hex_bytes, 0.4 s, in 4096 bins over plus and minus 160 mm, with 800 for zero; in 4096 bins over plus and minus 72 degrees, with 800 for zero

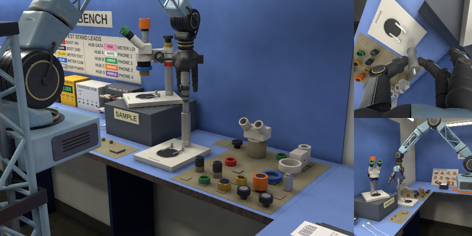R 28 375 1551, 0 100 7, 8 -7 99, 18, tips 0 -22 175, 30 95 176, 0 19 177, -30 95 176. Base. Camera 599, 0 29 96, 100 2 0

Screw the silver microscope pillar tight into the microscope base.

80D7E880A7F47BCC6BFAF8007DD80D80080080080082B81D800800800800800800
